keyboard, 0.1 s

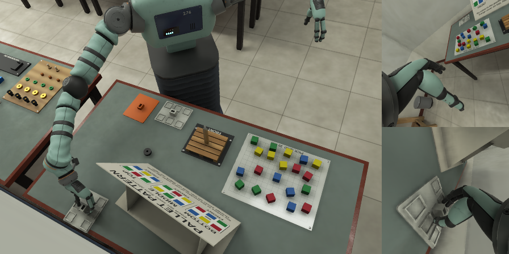R -494 986 339, -23 86 -45, 89 0 -45, 38, tips 13 14 104, 18 64 105, 3 65 105. L 368 723 878, 0 100 0, -22 0 98, 81, tips 13 10 103, 18 -89 104, 3 -90 105. Base. Camera 1008, -9 83 56, 99 11 0

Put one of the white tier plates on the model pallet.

R> r1 x3 thumb 0 3 0 index 0 -3 0 middle 0 -3 0
